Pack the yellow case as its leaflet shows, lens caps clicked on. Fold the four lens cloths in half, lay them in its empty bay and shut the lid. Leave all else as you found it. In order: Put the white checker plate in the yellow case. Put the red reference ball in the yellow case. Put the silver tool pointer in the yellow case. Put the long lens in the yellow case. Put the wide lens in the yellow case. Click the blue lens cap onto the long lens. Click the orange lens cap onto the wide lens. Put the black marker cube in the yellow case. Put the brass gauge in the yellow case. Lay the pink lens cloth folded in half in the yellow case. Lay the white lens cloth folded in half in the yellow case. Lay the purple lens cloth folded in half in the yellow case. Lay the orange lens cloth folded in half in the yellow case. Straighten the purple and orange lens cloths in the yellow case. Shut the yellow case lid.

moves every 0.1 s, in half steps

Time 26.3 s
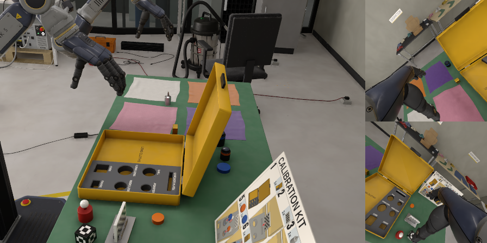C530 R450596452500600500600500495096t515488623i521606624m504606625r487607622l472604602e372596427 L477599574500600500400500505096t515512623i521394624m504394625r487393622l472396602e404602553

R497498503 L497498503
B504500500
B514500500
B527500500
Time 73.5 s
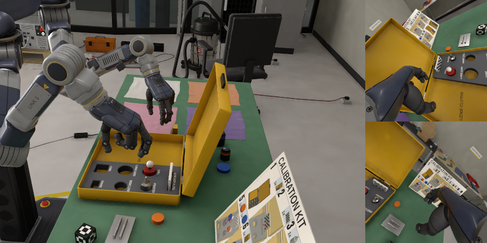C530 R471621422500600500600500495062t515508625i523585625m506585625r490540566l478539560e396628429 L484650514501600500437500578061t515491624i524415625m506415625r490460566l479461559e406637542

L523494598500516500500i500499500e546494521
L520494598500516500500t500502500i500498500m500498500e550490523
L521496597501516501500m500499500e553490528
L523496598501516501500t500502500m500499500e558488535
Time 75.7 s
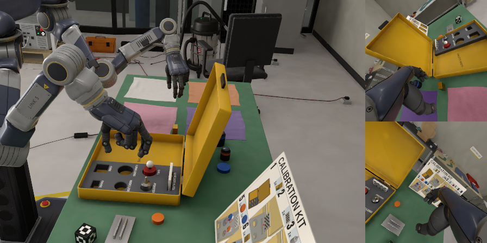C530 R471621422500600500600500495062t515508625i523585625m506585625r490540566l478539560e396628429 L497648563500600500462500592067t515494624i524412625m506412625r490460566l479461559e431633560

L499500504504500498500
L500504508508500497500
L500508514513500495500
L502510518518500495500
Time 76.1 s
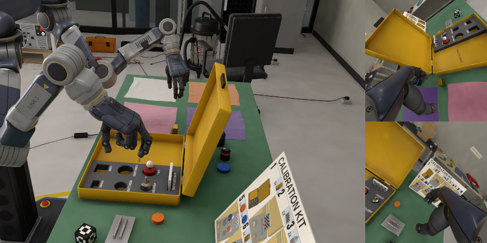C530 R471621422500600500600500495062t515508625i523585625m506585625r490540566l478539560e396628429 L497649565503600508462494592067t515494624i524412625m506412625r490460566l479461559e430634560

L503512523524502492500
L504512525529502489500
L504510528535502486500
L504508531539504485500
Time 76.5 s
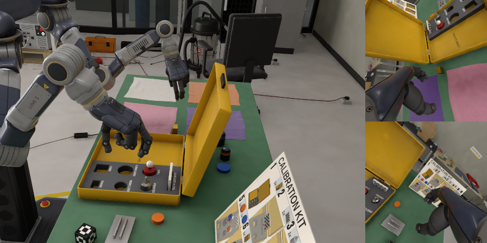C530 R471621422500600500600500495062t515508625i523585625m506585625r490540566l478539560e396628429 L499652572512594532462475589067t515494624i524412625m506412625r490460566l479461559e428638562

L507506531543506483500e484532520
L508502529546508480500e482534525
L508496527548510479500e481534526
L508486521546512477500e480532527
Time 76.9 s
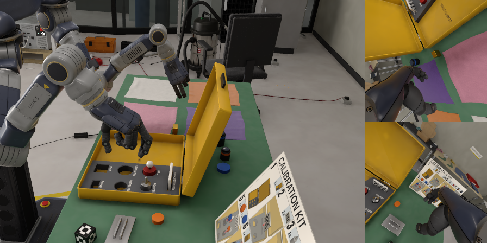C530 R471621422500600500600500495062t515508625i523585625m506585625r490540566l478539560e396628429 L502651579528575561462451578067t515494624i524412625m506412625r490460566l479461559e424646567

L510482512543512475500e481530532
L513480504539512473500e484530537
L516480498530512474500e487526543
L515482492520512473500e493522548
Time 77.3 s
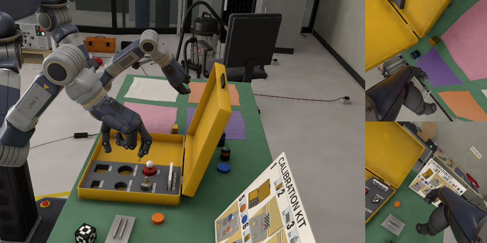C530 R471621421500600500600500495062t515508625i523585625m506585625r490540566l478539560e396628429 L506646579545551573458440568067t515494624i524412625m506412625r490460566l479461559e420652575

L515490487508510474500e496520554
L517500485497508477500e500514558
L514510485487508482500e499510562
L509522484478506488500e499508565
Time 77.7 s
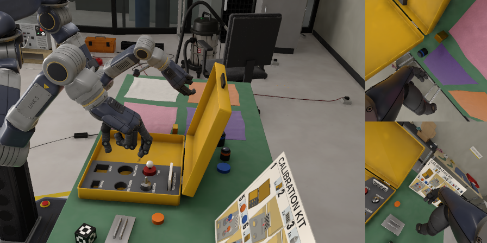C530 R471621422500600500600500495062t515508625i523585625m506585625r490540566l478539560e396628429 L510646575558544569452450572067t515494624i524412625m506412625r490460566l479461559e420655588

L502534486471504492500e499506568
L495540490466500498500e495504569
L490542499462498505500e493500568
L485536510459494511500e495494567
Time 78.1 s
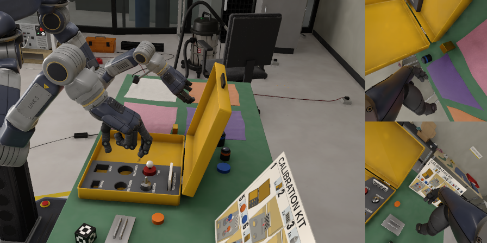C530 R471621422500600500600500495062t515508625i523585625m506585625r490540566l478539560e396628429 L509656573557561556452470582067t515494624i524412625m506412625r490460566l479461559e418656603

L479528525459490517500e496492565
L478516537460486520500e496488565
L476504546461484521500e496484565
L472496553464482521500e493482565
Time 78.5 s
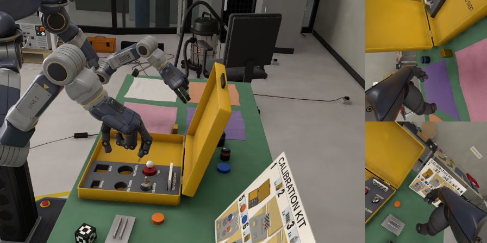C530 R471621422500600500600500495062t515508625i523585625m506585625r490540566l478539560e396628429 L504660580541582540445487583067t515494624i524412625m506412625r490460566l479461559e417654617

L468490555465482522500e490480563
L465486552467484521500e488478560
L462484549469484521500e483480556
L459484546474486519500e482480551
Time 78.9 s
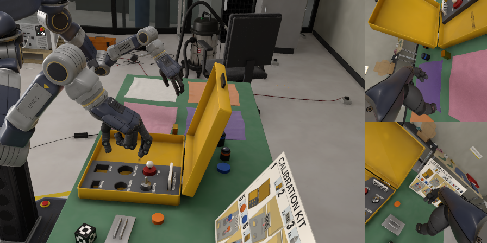C530 R471621422500600500600500495062t515508625i523585625m506585625r490540566l478539560e396628429 L495658591523595522436497577067t515494624i524412625m506412625r490460566l479461559e413650631

L459486541476488519500e479480549
L460488536479488519500e479482543
L461488532482490516500e478484535
L464488526483492515500e478486532
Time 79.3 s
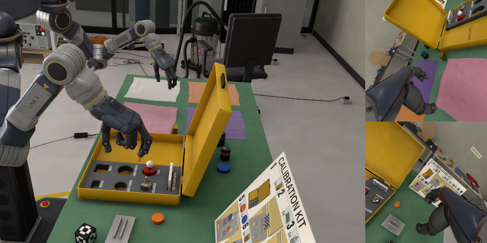C530 R471621422500600500600500495062t515508625i523585625m506585625r490540566l478539560e396628429 L486655598509599509430500572067t515494624i524412625m506412625r490460566l479461559e408647640

L468490522488492513500e482486527
L472492518489494512500e485488522
L478492515492496509500e488490516
L483494512495496506500e490494510
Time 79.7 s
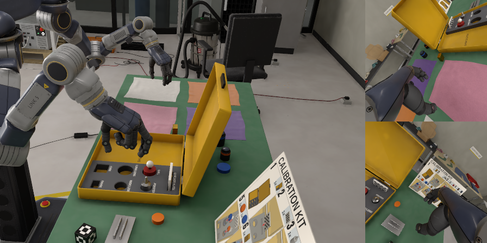C530 R471621422500600500600500495062t515508625i523585625m506585625r490540566l478539560e396628429 L481654601502600502427500569067t515494624i524412625m506412625r490460566l479461559e404644645

L489496506496498504500e495496506
L493498502e499498504
hold
hold
hold
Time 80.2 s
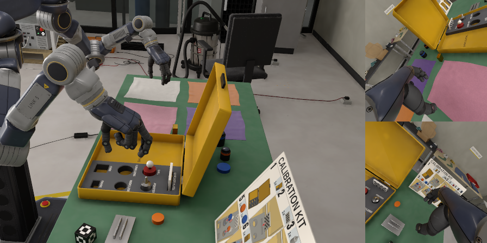C530 R471621422500600500600500495062t515508625i523585625m506585625r490540566l478539560e396628429 L480653601500600500427500568067t515494624i524412625m506412625r490460566l479461559e403644646

B502500499
B508503492
B519506480
B530509468
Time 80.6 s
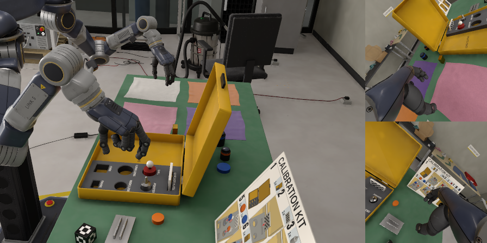C530 R470620418500600500600500491062t515508625i523585625m506585625r490540566l478539560e397628429 L487653598500600500430500571067t515494624i524412625m506412625r490460566l479461559e410644646

B540512459
B547514453
B551514448
B552514446
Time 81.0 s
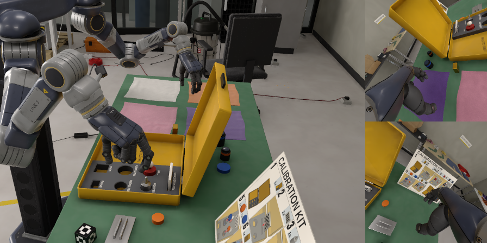C530 R473621407500600500597500476062t515508625i523585625m506585625r490540566l478539560e401628429 L516654582500600500441500581067t515494624i524412625m506412625r490460566l479461559e444644641

B550514448
B545513453
B538511460
B529508470
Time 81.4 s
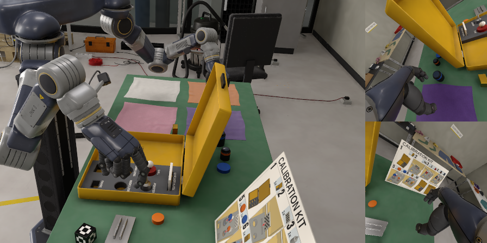C530 R472621397500600500593500463062t515508625i523585625m506585625r490540566l478539560e403628428 L539654564500600500453500588067t515494624i524412625m506412625r490460566l479461559e477644632

B518505482
B507502493
hold
hold
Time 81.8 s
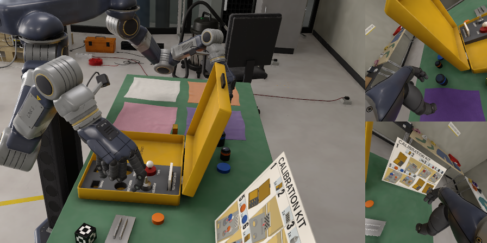C530 R471621395500600500592500461062t515508625i523585625m506585625r490540566l478539560e404628427 L541653561500600500455500589067t515494624i524412625m506412625r490460566l479461559e485644629

hold
hold
hold
hold
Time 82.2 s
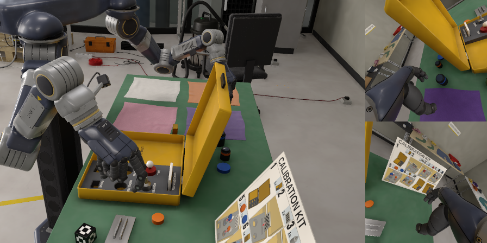C530 R472621395500600500592500461062t515508625i523585625m506585625r490540566l478539560e404628427 L542653561500600500455500589067t515494624i524412625m506412625r490460566l479461559e485644629

hold
hold
hold
L500504497
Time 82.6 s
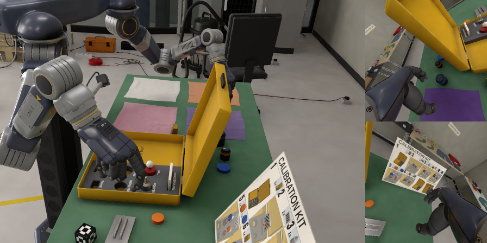C530 R471621395500600500592500461062t515508625i523585625m506585625r490540566l478539560e404628427 L542653561500600500455500589067t515494624i524412625m506412625r490460566l479461559e485644629

L501508490
L499516480
L499524472500502500500
L502532466
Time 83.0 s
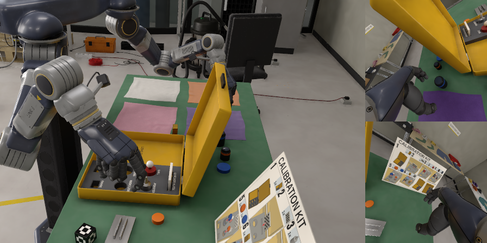C530 R472621395500600500592500461062t515508625i523585625m506585625r490540566l478539560e404628427 L542658555500600500455500589067t515494624i524412625m506412625r490460566l479461559e485645626

L503534462499502499500
L503536459499502499500
L502538460
L502542466500502500500
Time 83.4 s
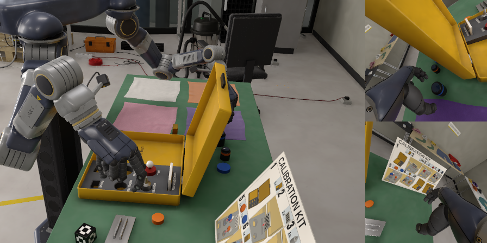C530 R472621395500600500592500461062t515508625i523585625m506585625r490540566l478539560e404628427 L543666546500600500456500590067t515494624i524412625m506412625r490460566l479461559e486648622

L501546473t500498500i500501500
L501550482t500499500m500501500
L500552489m500501500e484514493
L498548496t500495500i500503500m500503500r500500499
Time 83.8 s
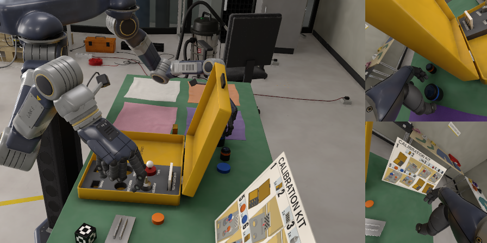C530 R472621395500600500592500461062t515508625i523585625m506585625r490540566l478539560e404628427 L543678542500600500457500590066t515493624i524413625m506413625r490460566l479461559e483651619

L500542500t500499500i500502500m500502500r500499500
L499530499t500495500i500502500m500502500
L497518500t500501500i499500500r500500501
Li500499500
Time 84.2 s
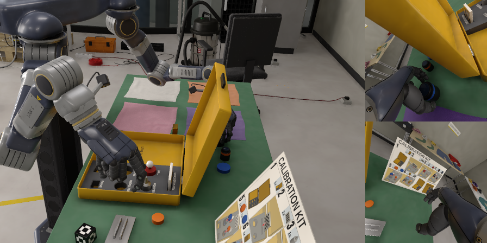C530 R472621395500600500592500461062t515508625i523585625m506585625r490540566l478539560e404628427 L543684542500600500457500590060t515490624i524415625m506415625r490460566l479461559e481653618

Li500499500
hold
Lt500495500i500505500m500505500
hold
Lt500495500i500505500m500505500
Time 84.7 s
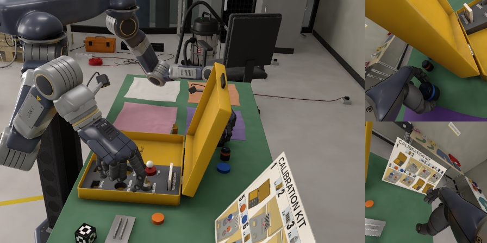C530 R472621395500600500592500461062t515508625i523585625m506585625r490540566l478539560e404628427 L543684542500600500457500590055t515488624i524418625m506419625r490460566l479461559e480653618

Lt500496500i500505500m500505500
Lt500496500i500505500m500505500
Lt500496500i500505500m500505500
Lt500496500i500505500m500505500
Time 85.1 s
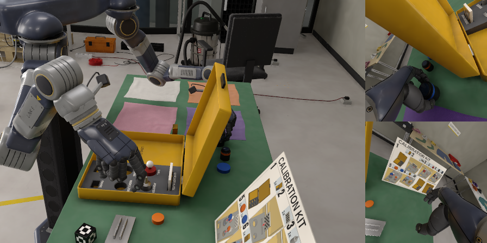C530 R472621395500600500592500461062t515508625i523585625m506585625r490540566l478539560e404628427 L543684542500600500457500590045t515484624i523424625m506424625r490460566l479461559e480653618

Lt500501500i500505500m500500499
Lt501500500i501500500m500501500
Lt501492499i500502499m500504499r500500499l500500499
Lt501484497i499507498m500508498r500500497l500500498
Lt501479496i499510498m500511497l501500497
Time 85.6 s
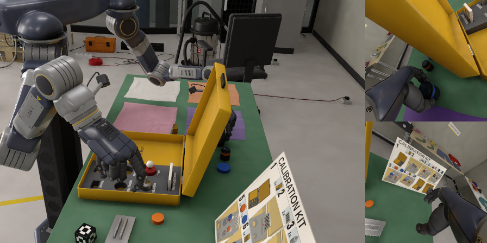C530 R472621395500600500592500461062t515508625i523585625m506585625r490540566l478539560e404628427 L543684542500600500457500590042t515482624i524426625m506425625r490460565l479461559e480653618

Lr500500497
Li499510498m500511497r500500497l501499497
Lr500500497
Lt501480496r500500497l500500498
Lr500500497l500500498
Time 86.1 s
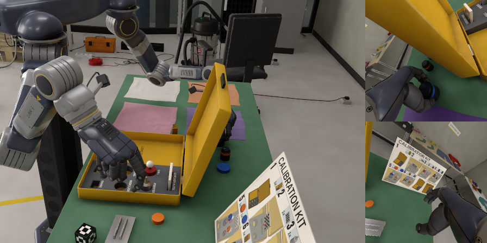C530 R472621395500600500592500461062t515508625i523585625m506585625r490540566l478539560e404628427 L543684542500600500457500590041t515482624i524427625m507425625r490460561l479460555e480653618

hold
Lr500499498l500499498
L500494503
L499484504
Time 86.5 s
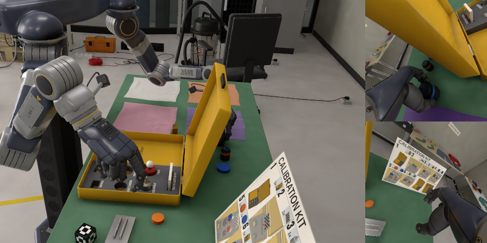C530 R472621395500600500592500461062t515508625i523585625m506585625r490540566l478539560e404628427 L543683542500600500457500590041t515482624i524427625m507425625r491459558l479460552e480653618

L499464507i498509499r499499499l500499499
L499444510
L494430521
L481426540r500499499e508480527
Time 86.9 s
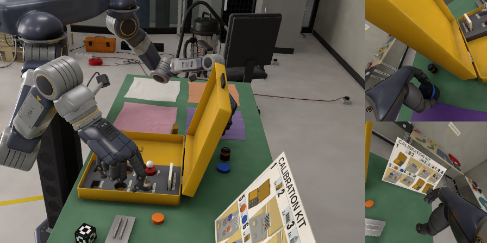C530 R472621395500600500592500461062t515508625i523585625m506585625r490540566l478539560e404628427 L542671546500600500457500590041t515482624i524427625m506425625r490459557l478459551e483651620

L469436559e488488536
L458456571
L442472567500502500500
L425482550500504500500
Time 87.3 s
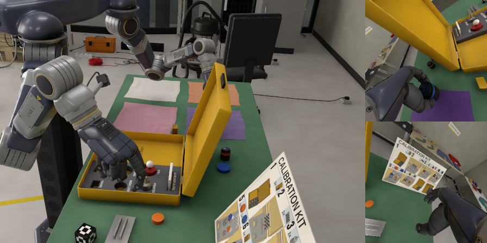C530 R472621395500600500592500461062t515508625i523585625m506585625r490540566l478539560e404628427 L532662559501600500458501591041t515482624i524427625m506425625r490458556l478459551e476651627

L413490528501504501500
L407494505501506501500e440526493
L404498491500508503500e443526485
L403500483500508503500e441530472
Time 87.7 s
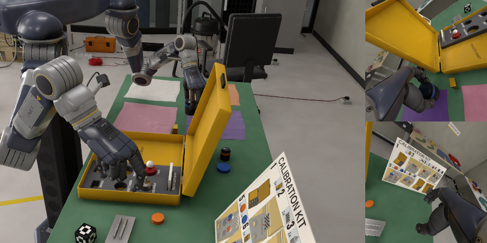C530 R472621395500600500592500461062t515508625i523585625m506585625r490540566l478539560e404628427 L512661560500600500462500592041t515482624i524427625m506425625r490458556l478459551e461658625

L406500477501508501500e442530462
L409500469500508500500e446526458
L417500454500508500500e461518466
L426498441499506501500e494502495
